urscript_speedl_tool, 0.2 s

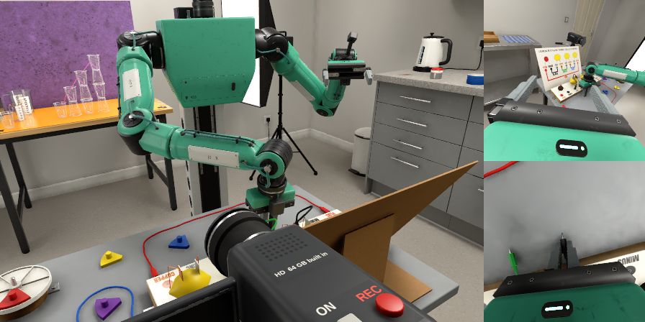R 50 488 724, -6 98 16, 93 0 36, 11. L 305 168 994, -19 18 -96, -98 2 20, 110. Camera 507, -1 38 92, 100 3 0

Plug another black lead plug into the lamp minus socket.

speedl(in_tool([0.000, 0.000, -0.015, 0.00, 0.00, 0.00]), a=5) # right
rq_move(254) # right
speedl(in_tool([0.000, 0.000, 0.000, 0.00, 0.00, 0.00]), a=5) # left
rq_move(0) # left
